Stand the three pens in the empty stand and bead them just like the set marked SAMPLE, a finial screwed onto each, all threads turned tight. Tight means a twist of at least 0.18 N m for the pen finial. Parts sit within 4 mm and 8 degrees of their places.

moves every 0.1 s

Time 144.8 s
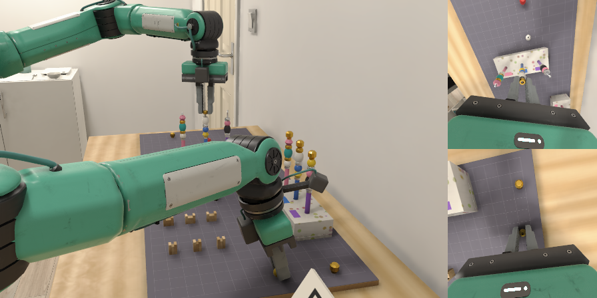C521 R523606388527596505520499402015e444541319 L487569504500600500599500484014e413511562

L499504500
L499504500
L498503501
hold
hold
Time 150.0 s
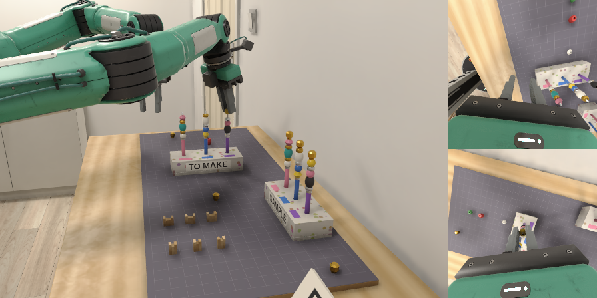C521 R503569508522596516561499420015e456524412 L449571516500600500599500484032e387512585

R499505498
hold
R499500499
R499499499
hold
R499499498500500500517
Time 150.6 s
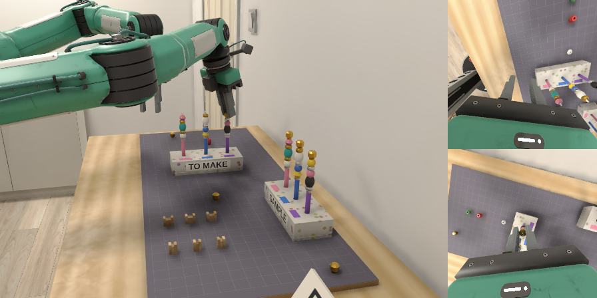C521 R503571508522596516561499420015e457525412 L449571516500600500599500484032e387512585

hold
hold
R499499499
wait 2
R498498498
R493492494501499499500
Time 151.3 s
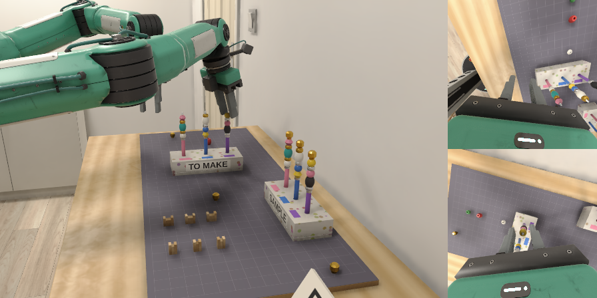C521 R503571507522596516561499420032e457525412 L449571516500600500599500484032e387512585

R488485489502498497500
R481478479505496494500
R475474471507493492500
R473478464508492492500
R474487461508492492500
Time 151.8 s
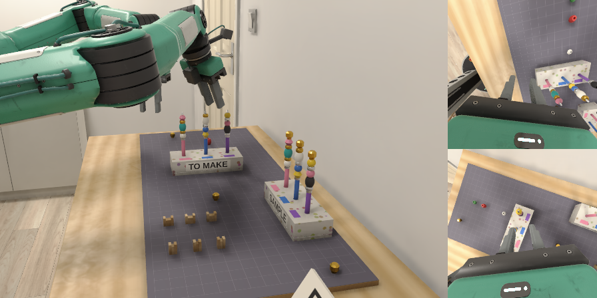C521 R493561496531591527568499426032e461520390 L449571516500600500599500484032e387512585

R474496459508492492500
R473502458509492492500
R472506458509492492500
R472508458509492492500
R472510457510492492500
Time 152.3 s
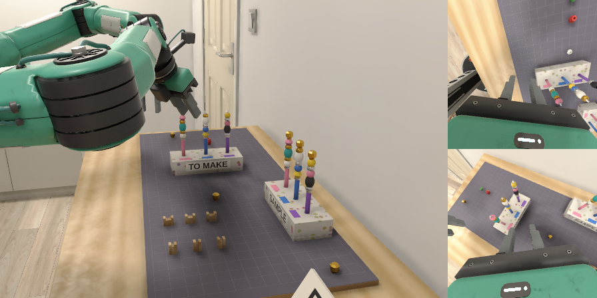C521 R479562474539580546578499437032e460525356 L449571516500600500599500484032e387512585

R472510458510492493500
R472510458510492493500
R473509461510492494500
R479507469507494495500e477515455
R485505479505496497500e481508468
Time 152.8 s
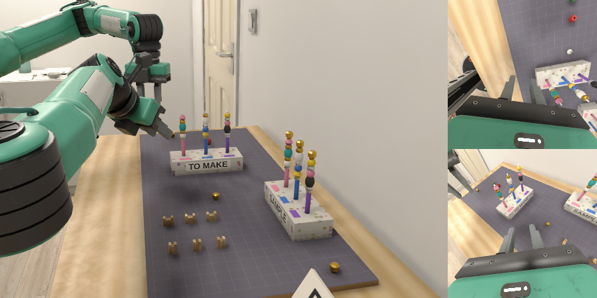C521 R465567454540565564585499448032e448536326 L449571515500600500599500484032e387512585

R492502490
R497501497500499500500
L500498500
hold
R499500500
hold
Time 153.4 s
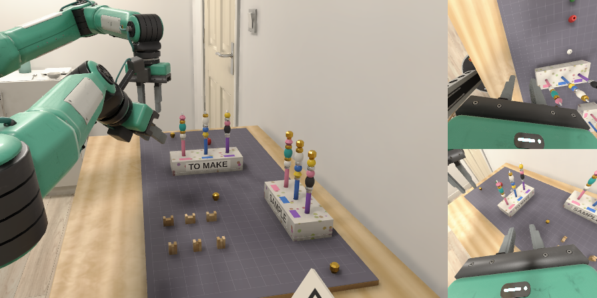C521 R463568451539564567587499450032e446537322 L449571516500600500599500484032e387512585

L499499495
L498498487
L500498475
R499499499 L503499465e526491480
L509503459e533491473
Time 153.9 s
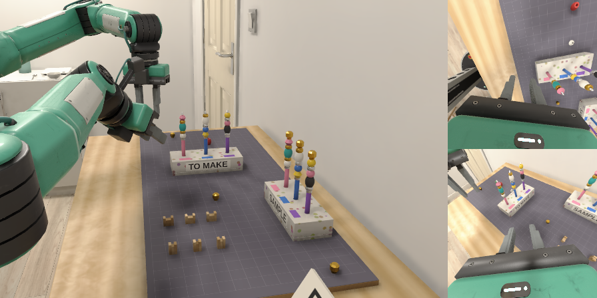C521 R463568451539564566587499450032e446536322 L449571506500600500599500484032e394510580

L516508459
L522513460
L527515462
L530517465
L531519467
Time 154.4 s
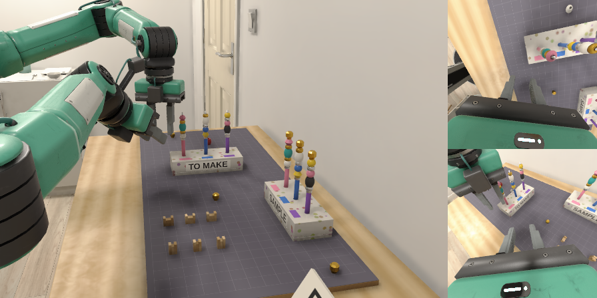C521 R463568451539564566587499450032e446536322 L462578485499600501599501484032e413511563

L532520469e530510463
L533520469
L534520470
L534521471
L534521471
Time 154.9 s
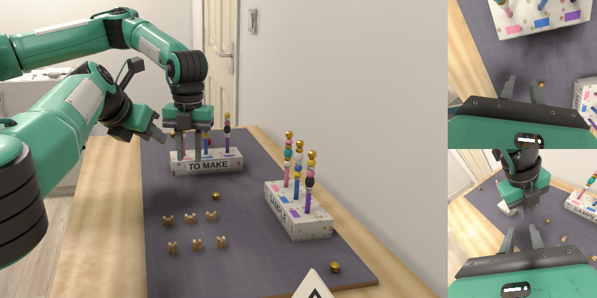C521 R463568451539564566586499450032e446536322 L480590468499600501599501484032e427518543

L534521471
L529518476
L522513483
L513507491
L504502497
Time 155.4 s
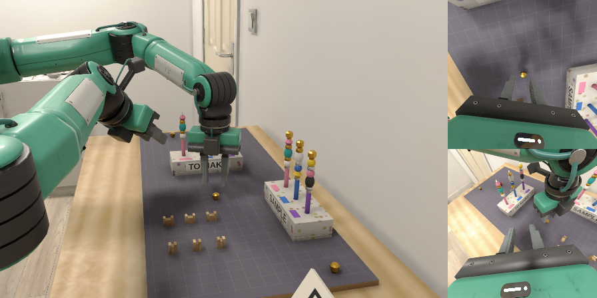C521 R463568451539564567587499450032e446536322 L494598456500600501599501484032e434526526

hold
hold
hold
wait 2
L499498502
hold
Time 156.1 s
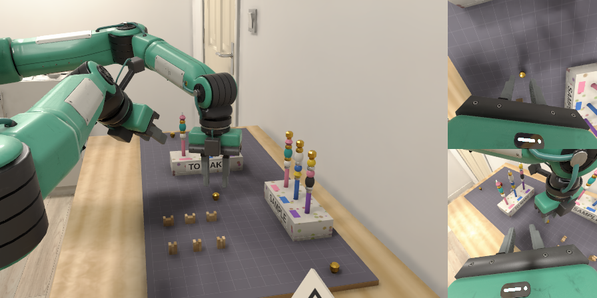C521 R463568451539564567587499450032e446536322 L494598456500600501599500484032e434526526

hold
hold
L499507501
L499515501
L499517501
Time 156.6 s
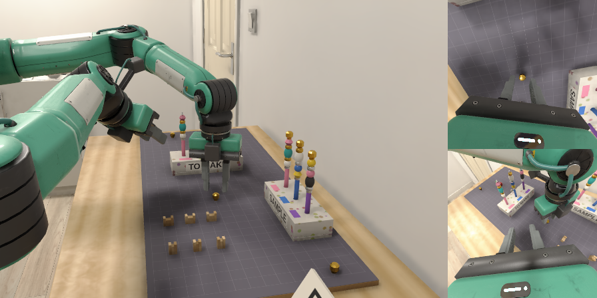C521 R463568451539564567587499450032e446536322 L494603457500600501599500484032e435528526

L499514501
L499510501
L499505501
L499502501
L499501500
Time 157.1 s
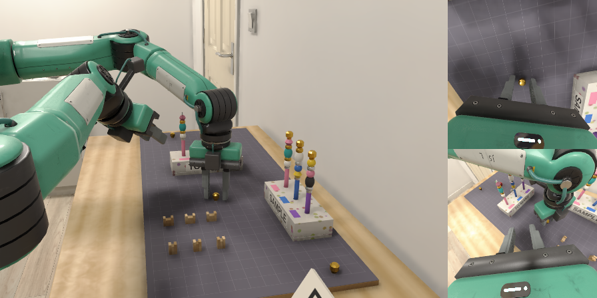C521 R463568451539564567587499450032e446536322 L494607457500600501599500484032e435530526

L499500500500500500468
hold
L499499501
hold
hold
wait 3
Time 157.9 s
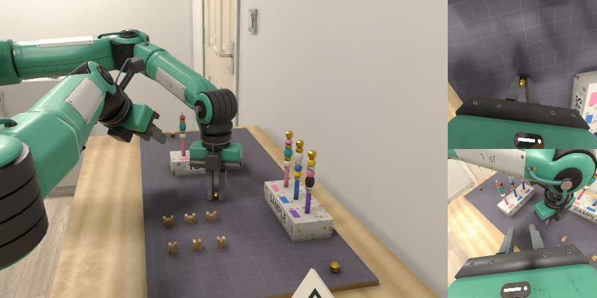C521 R463568451539564567587499450032e446536322 L495607457500600501599500484015e435531526

L499489504500499500500
L500477509500498500500
L501465519500494500500
L502460529500489500500e492478518
L503458536500486500500e489476522
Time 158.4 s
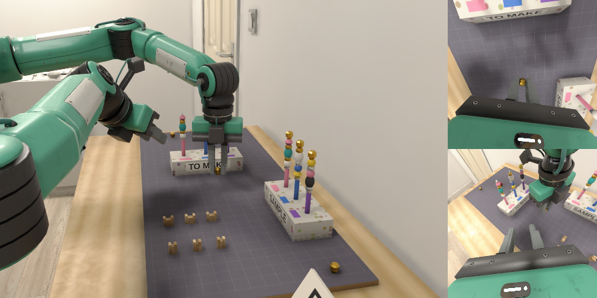C521 R463568451539564567587499450032e446536322 L496592466500600501600500496015e433523531

L504460540500485500500e489481522
L505463542500485500500e488484522
L505465544500485500500e487485522
L504466545500486500500e487487521
L505467546500486500500e487486518
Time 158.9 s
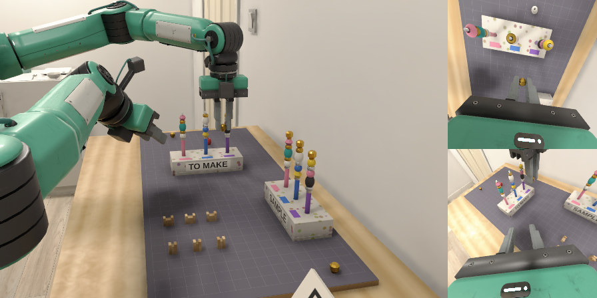C521 R463568451539564567587499450032e446536322 L499573489500600500597500523015e425513545

L505467545500485500500e489488515
L505468544500486500500e489489513
L503475535500489500500
L502483524500493500500
L500491512
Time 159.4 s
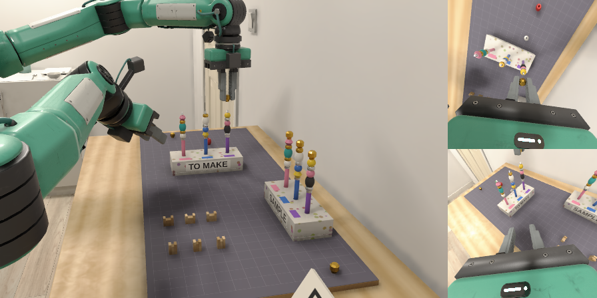C521 R463568451539564567587499450032e446537322 L501560508500600500591500542014e419507552

L499496504501499500500
hold
hold
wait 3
L499500499
hold
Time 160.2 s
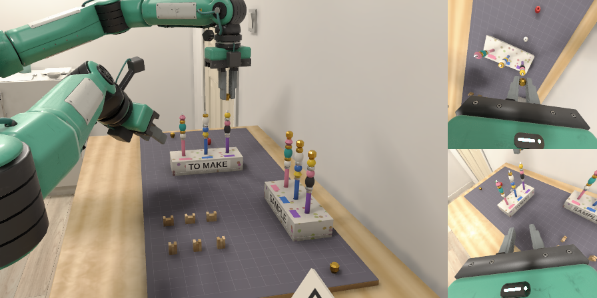C521 R463568451539564567587499450032e446536322 L501560508499600501591500542014e419507552

hold
hold
R504502507501500499500
R510505515502499499500
R518510525503498498500
R524513533505498497500
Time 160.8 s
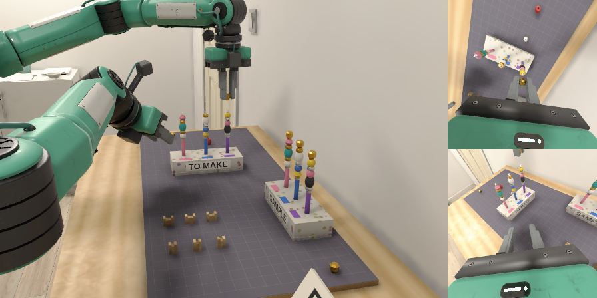C521 R466570455539562568587499451032e449539327 L501560508500600501591500542014e419507552

R527514538506497497500
R528514539506497497500
R528514539506497497500
R528514538506497497500
R528514538506498497500
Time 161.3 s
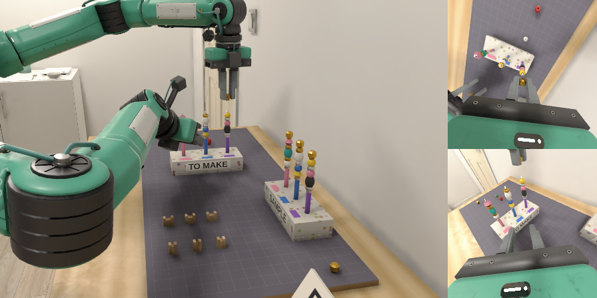C521 R483579478538552577590500456032e456549343 L501560508500600501591500542014e419507552

R527514538506498497500
R527514537506497497500
R526513536506497497500
R521511528505498498500
R513506518
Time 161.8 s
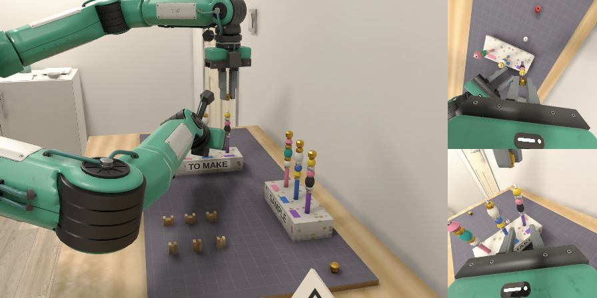C521 R497587497536543583592500461032e460557360 L501560508500600501591500542014e419507552

R506502508501500499500
hold
hold
R499499500
R500500501 L499499500
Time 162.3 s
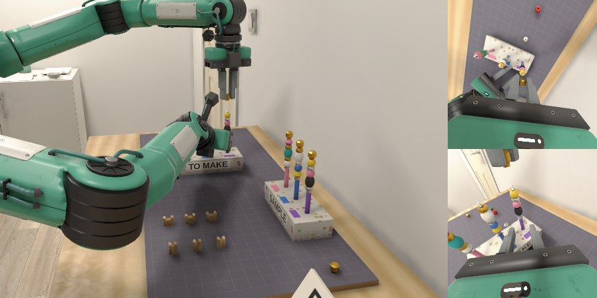C521 R499588499536542584592499461032e460558362 L501560508500600501591500542014e419507552

R502502508501500501500
R504505515
R506506517
R506504516
R504502511
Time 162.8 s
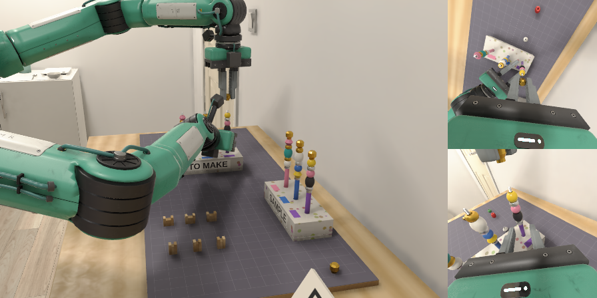C521 R502590506535541584592500461032e461558370 L501560508500600501591500542014e419507552

R501501506
R500500502
R499499501
R499499501
R499499500500499500468
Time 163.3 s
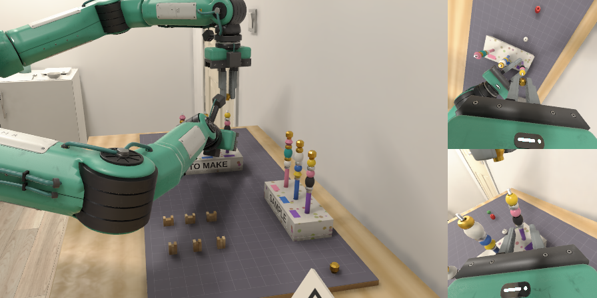C521 R503591508535541584592500461032e461558372 L501560508500600501591500542014e419507552

hold
hold
hold
hold
hold
L499505499
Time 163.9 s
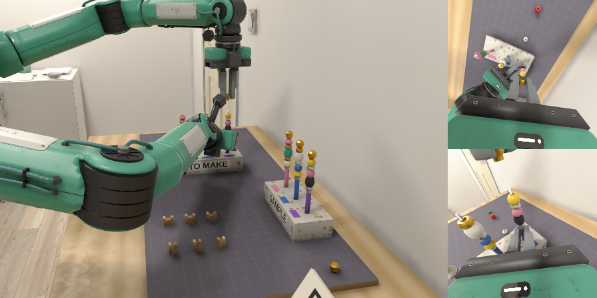C521 R503591508535541584592500462008e461557372 L501560508500600501591500542014e419507552

L500512499
L500515499
L499514499
L498511500
L499506500
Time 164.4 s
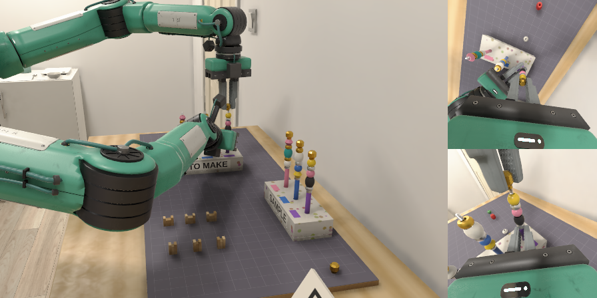C521 R503591508535541584592500462008e461557372 L502567508499600501591500542015e420510553

L499504500
hold
hold
L499504500500522500500
L499504500500544500500
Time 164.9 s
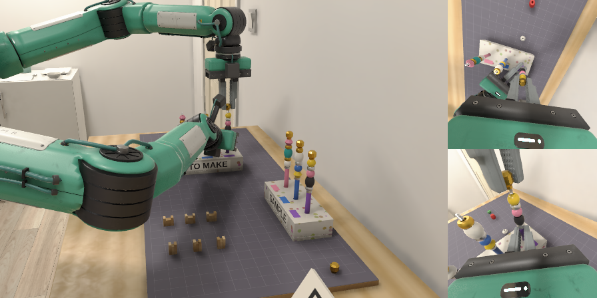C521 R503591508535541584592500462008e461557372 L502567508500600500598500522014e420511553

L499504500500554500500
L499504499500554501500e504508498
L499504499501554501500e504507497
L499504499501555500500e502508499
L498504500500556500500e502509500
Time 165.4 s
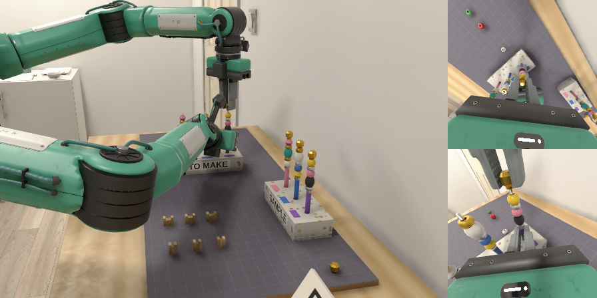C521 R502591508535541584592500462008e461558372 L502567507500600500572500430014e420514553

L498504500500555500500e504509499
L499501500500555500500e504507498
L499499499500554500500
L499499500501555500500
L499499500501551500500
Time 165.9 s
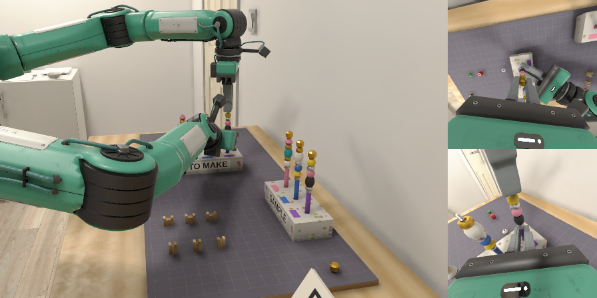C521 R503591508535541584592500462008e461557372 L502568508499600500479500402014e421517554

L499499500500532500500
hold
hold
L498499499501500499500
hold
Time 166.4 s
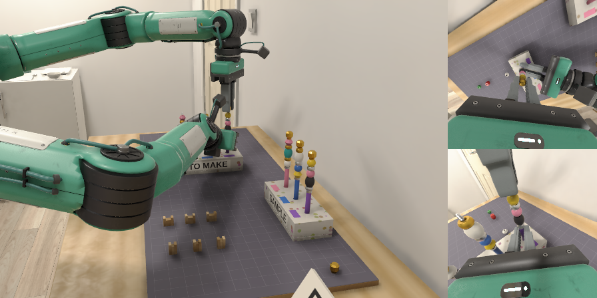C521 R502591508535541584592500462008e461557372 L502568508500600500461500408014e421518554

hold
L499499500500492500510
L499499500500482500508
L499499500500466500500
L499499499500453500500e503496495
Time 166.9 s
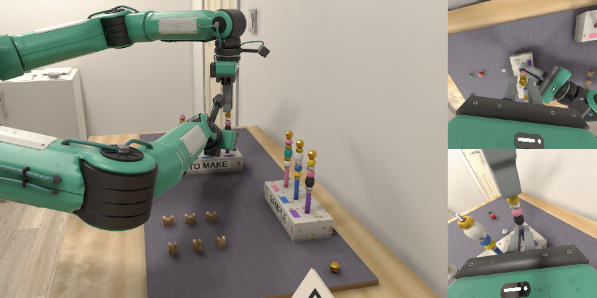C521 R503591508534541584592501462008e461557372 L502568508500600500497500400022e421518555

L499499499500447500500
L499499499500445500500
L499499499500446500500
L499499499500445500500e502494495
L499499499500445500500
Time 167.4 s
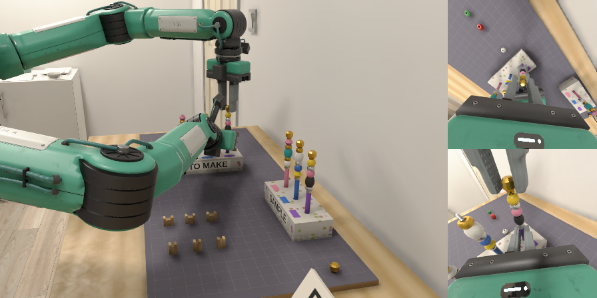C521 R503591508534541584592501462008e461557372 L502568508500600501583501444022e420514554

L499499499500445500500
L499499499500446500500
L499499499500446500500
L499499499500445500500
L499499500500445500500e501493495
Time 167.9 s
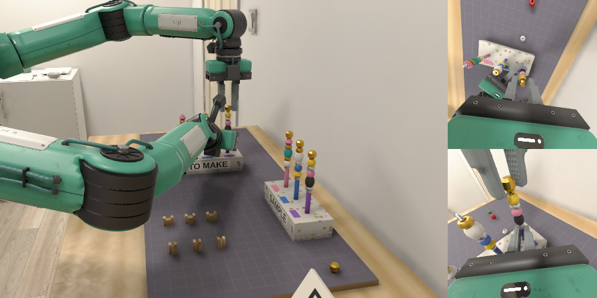C521 R503591508535541584592501462008e461557372 L502568508499600501591500541022e420512553

L498499500500445500500
L499498499500446500500
L499499499500445500500
L499499499500445500500
L499499499500445500500
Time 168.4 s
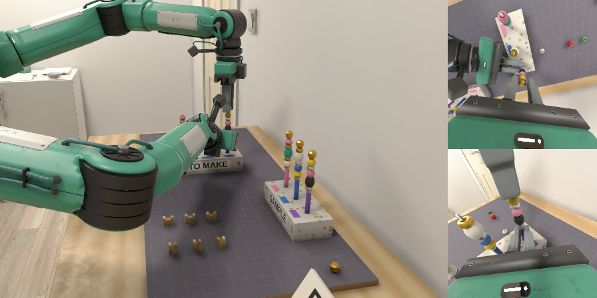C521 R503591508534541584592501462008e461557372 L502568508499600500514500599022e419508552

L499499499500446500500e501492494
L499499500501446500500
L498499499501447500500
L498499499500445500500
L499499499500446500500
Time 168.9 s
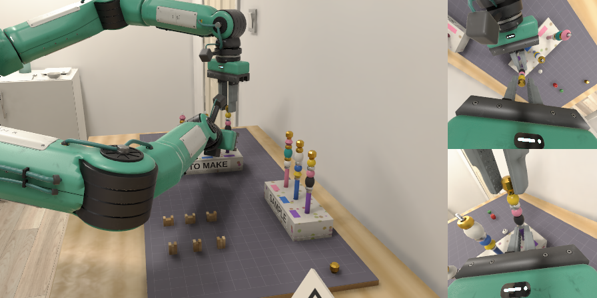C521 R503591508535541584592501462008e461557372 L501568508500600500424500565022e418503550

L499499500500445500500
L499499499500445500500e501492492
L499498499500445500500
L499499499500446500500
L499499499500446500500
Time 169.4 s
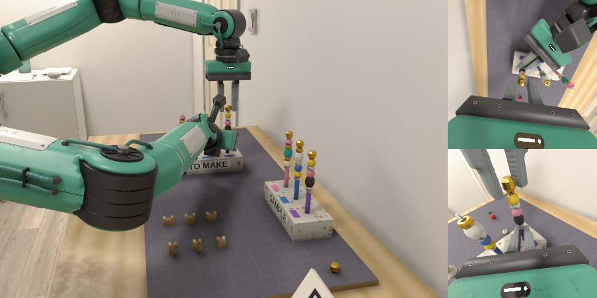C521 R503591508535541584592501462008e461557372 L502568508500600500405500470022e418498548

L499499499500449500477
L499499499500469500500
L499499500500494500500
L499499500500523500500
L499499500500544500500
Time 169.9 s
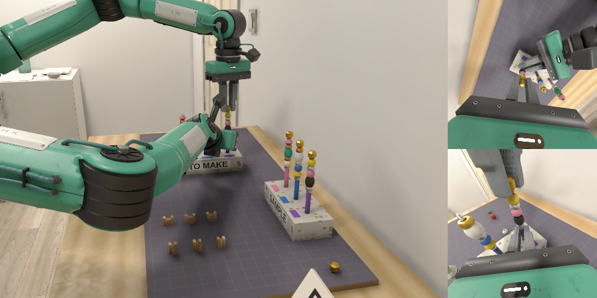C521 R502591508535541584592500462008e461557372 L502568508500600500410500457014e418497547

L498499500500553500500e504510502
L499499500500555500500
L499499500501555500500
L499499500500556500500
L499499500500556499500
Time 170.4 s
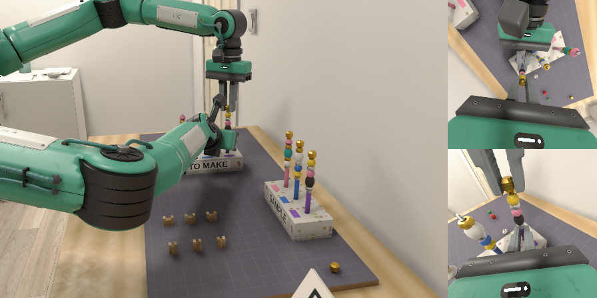C521 R502591508535541584592500462008e461557372 L502568508499600500416499555014e419502549

L499499500500556499500
L499499500500556499500e504509501
L499499500500555500500
L499498500500556499500
L499499500500556499500
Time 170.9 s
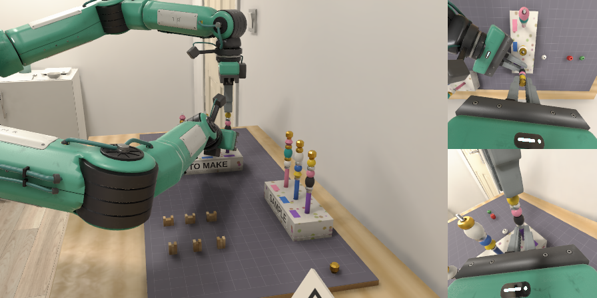C521 R502591508535542584592500462008e461557372 L502568508500600500494500600014e419507552

L499499500500555500500
L499499500500556500500e503507499
L499499500500556499500
L499498500500556499500
L499498500500556500500
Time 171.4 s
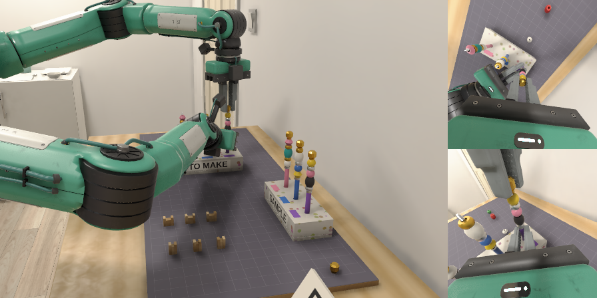C521 R502591508535542584592500462008e461557372 L502568508500600500588500547014e420511553

L499499500500555500500
L499499499500556500500
L499499500500555500500e502505498
L499498500500556499500
L499498500500556499500
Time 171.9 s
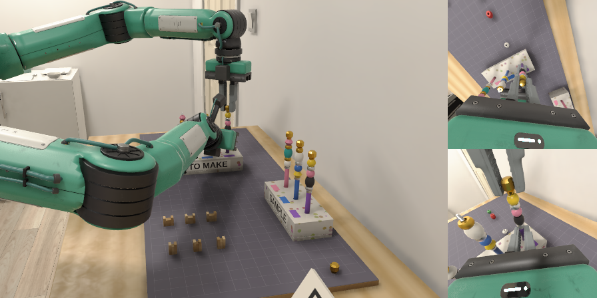C521 R502591508535542584592500462008e461557372 L502568508500600500585500448014e420514554

L499498500500556500500
L499499499500555500500
L499499499500556499500e503504498
L499499499500556499500
L499498500501555500500
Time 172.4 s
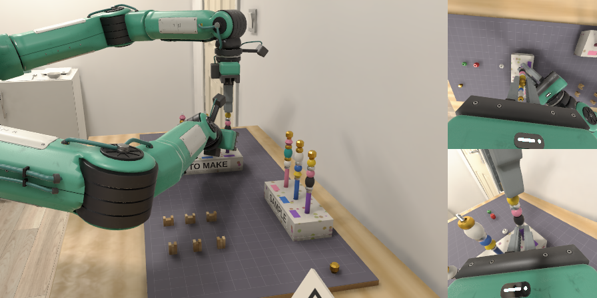C521 R502591508535542584592500462008e461557372 L502568508500600500500500400014e421516554

L499498500500552500500
L499498500500533500500
hold
hold
hold
